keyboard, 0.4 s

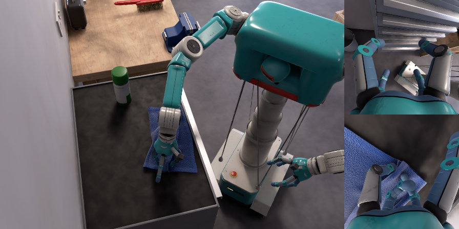R -27 1132 653, -10 95 -28, -98 -4 21, 18, tips 0 -25 125, 97 0 107, 0 7 123, 18 0 80. L 389 1139 618, -73 67 15, -55 -70 44, 91, tips 0 52 123, 52 0 123, 0 -52 123, -52 0 123. Camera 2109, 0 79 62, 100 0 0

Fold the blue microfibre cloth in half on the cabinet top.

R> x18 thumb 0 15 -5
